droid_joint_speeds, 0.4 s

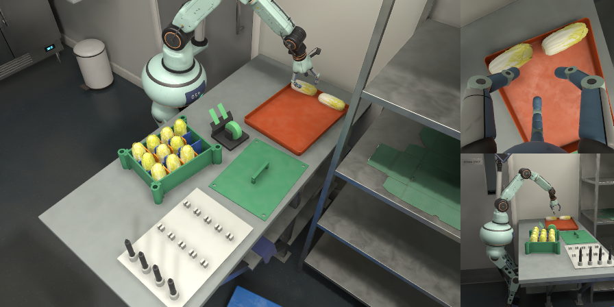R joints -19 28 95 21 34 57, 538 251 133, 21 32 -92, 60 -79 -14, 66, tips 0 -41 147, 36 20 146, -35 20 146. Torso joints 281. Base. Camera 1125 -1050 1152, -42 53 -74, 78 63 1

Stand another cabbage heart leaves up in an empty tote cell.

[-0.14, 0.40, -0.37, 0.21, -0.01, -0.28, 0.53, 0.000, 0.000, 0.000, 0.000, 0.000, 0.000, 0.000, 0.000, 0.000, 0.000, 0.000, 0.000, 0.000]
